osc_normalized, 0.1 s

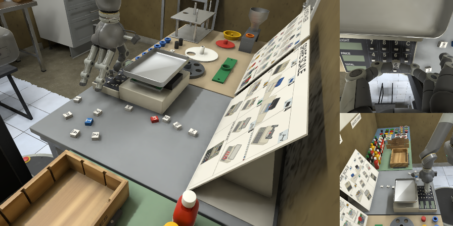R 344 354 64, 0 -4 -100, 6 -100 4, 14, tips 0 -21 158, 30 113 166, 0 17 160, -30 114 166. Camera 847 -178 470, -35 69 -63, 86 50 7

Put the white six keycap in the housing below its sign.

[0.002, 0.002, -0.017, 0.000, 0.000, -0.007, 1.00, 0.000, 0.000, 0.000, 0.000, 0.000, 0.000, 0.000, 0.000, 0.000, 0.000, -0.006, 0.003]
